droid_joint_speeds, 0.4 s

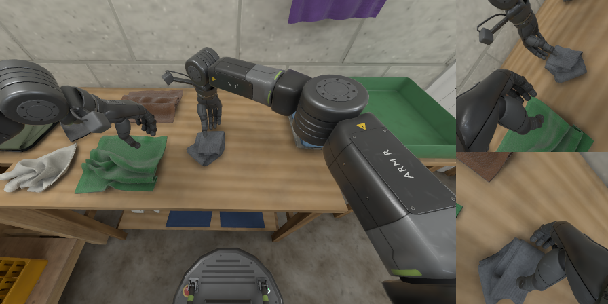R joints 99 -5 -96 49 -91 82 -125, 562 79 832, -50 0 -87, 87 0 -50, 71, tips 15 4 125, 21 90 125, 4 90 125, -13 90 121, -28 92 108. L joints 88 71 -68 127 78 -69 28, 444 231 924, 0 0 -100, -87 49 0, 36, tips 15 -21 125, 21 -72 126, 4 -72 125, -12 -72 122, -28 -74 109. Torso joints 197. Base. Head 0 46. Camera 144 3 1271, 59 0 -81, 0 -100 0

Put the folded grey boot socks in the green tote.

[-0.03, 0.00, -0.01, 0.00, -0.01, -0.02, 0.00, 0.25, 0.000, 0.000, 0.000, 0.000, 0.000, 0.000, 0.000, 0.000, 0.000, 0.000, 0.000, 0.000, 0.000, 0.000, 0.000, 0.00, 0.00, 0.00, 0.00, 0.00, 0.00, 0.00, 0.63, 0.000, 0.000, 0.000, 0.000, 0.000, 0.000, 0.000, 0.000, 0.000, 0.000, 0.000, 0.000, 0.000, 0.000, 0.000, 0.000, 0.000, 0.000, 0.000, 0.00, 0.00]
